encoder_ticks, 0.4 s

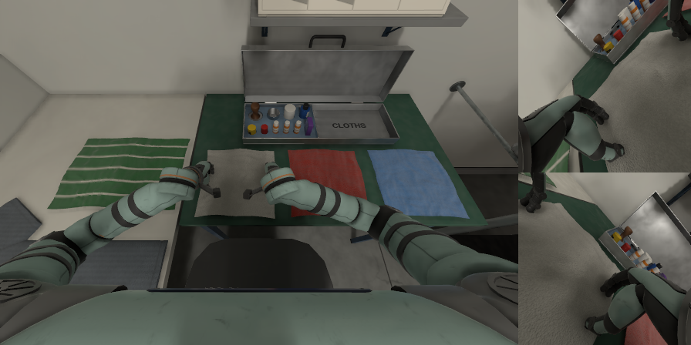R joints 35 23 -57 122 45 -127 114, 380 -34 13, 0 0 -100, 100 0 0, 46, tips 12 10 104, 18 68 105, 4 69 105. L joints 21 44 -42 133 44 -107 95, 384 168 13, 0 0 -100, -100 0 0, 45, tips 13 -10 105, 18 -68 106, 3 -69 105. Torso joints 236. Base. Head 0 54. Camera 130 0 542, 47 0 -88, 0 -100 0
2449,2305,1398,3438,2565,603,3344,46,12,10,104,18,68,105,4,69,105,2292,2554,1574,3566,2547,834,3132,45,13,-10,105,18,-68,106,3,-69,105,236,0,0,2048,2049,2667

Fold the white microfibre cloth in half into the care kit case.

2449,2305,1397,3438,2565,604,3344,7,15,35,100,17,51,103,4,58,104,2290,2554,1572,3565,2544,837,3131,5,15,-38,98,18,-49,102,3,-57,103,236,0,0,2048,2049,2667
